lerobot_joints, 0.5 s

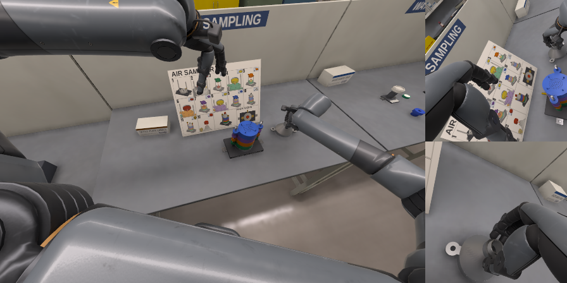R joints 44 57 -56 94 36 -61 64, 676 -257 65, 0 0 -100, 98 -18 0, 31, tips 17 22 124, 26 70 125, 6 69 125, -13 40 67. L joints 103 84 -78 136 85 -65 60, 501 97 354, 2 0 -100, -94 34 -1, 96, tips 17 10 123, 29 -103 124, 6 -104 124, -13 -40 66. Torso joints 722. Base. Camera 121 15 586, 57 12 -81, 20 -98 0
{"right_j1.pos": 44.5, "right_j2.pos": 56.6, "right_j3.pos": -55.9, "right_j4.pos": 93.7, "right_j5.pos": 36.1, "right_j6.pos": -61.1, "right_j7.pos": 63.7, "right_grip.pos": 32, "right_thumb_x.pos": 17.1, "right_thumb_y.pos": 21.8, "right_thumb_z.pos": 123.5, "right_index_x.pos": 25.6, "right_index_y.pos": 70.0, "right_index_z.pos": 124.5, "right_middle_x.pos": 5.6, "right_middle_y.pos": 68.9, "right_middle_z.pos": 124.6, "right_ring_x.pos": -13.1, "right_ring_y.pos": 40.2, "right_ring_z.pos": 66.6, "left_j1.pos": 103.5, "left_j2.pos": 84.4, "left_j3.pos": -78.1, "left_j4.pos": 135.5, "left_j5.pos": 84.5, "left_j6.pos": -65.4, "left_j7.pos": 60.1, "left_grip.pos": 100, "left_thumb_x.pos": 16.7, "left_thumb_y.pos": 10.3, "left_thumb_z.pos": 122.7, "left_index_x.pos": 28.8, "left_index_y.pos": -103.1, "left_index_z.pos": 124.5, "left_middle_x.pos": 5.6, "left_middle_y.pos": -103.9, "left_middle_z.pos": 124.4, "left_ring_x.pos": -13.1, "left_ring_y.pos": -40.4, "left_ring_z.pos": 66.3, "t1.pos": 721.6, "forward.pos": 0.0, "left.pos": 0.0, "turn_left.pos": 0.0}

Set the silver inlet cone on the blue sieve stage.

{"right_j1.pos": 44.5, "right_j2.pos": 56.6, "right_j3.pos": -55.9, "right_j4.pos": 93.7, "right_j5.pos": 36.1, "right_j6.pos": -61.1, "right_j7.pos": 63.7, "right_grip.pos": 11, "right_thumb_x.pos": 19.0, "right_thumb_y.pos": 47.0, "right_thumb_z.pos": 116.7, "right_index_x.pos": 24.4, "right_index_y.pos": 57.3, "right_index_z.pos": 121.6, "right_middle_x.pos": 5.6, "right_middle_y.pos": 55.8, "right_middle_z.pos": 120.7, "right_ring_x.pos": -13.1, "right_ring_y.pos": 40.2, "right_ring_z.pos": 63.6, "left_j1.pos": 103.5, "left_j2.pos": 84.4, "left_j3.pos": -78.1, "left_j4.pos": 135.5, "left_j5.pos": 84.5, "left_j6.pos": -65.4, "left_j7.pos": 60.1, "left_grip.pos": 100, "left_thumb_x.pos": 16.8, "left_thumb_y.pos": 9.9, "left_thumb_z.pos": 123.0, "left_index_x.pos": 28.3, "left_index_y.pos": -102.6, "left_index_z.pos": 124.7, "left_middle_x.pos": 5.6, "left_middle_y.pos": -104.0, "left_middle_z.pos": 124.4, "left_ring_x.pos": -13.3, "left_ring_y.pos": -40.4, "left_ring_z.pos": 65.5, "t1.pos": 721.6, "forward.pos": 0.0, "left.pos": 0.0, "turn_left.pos": 0.0}
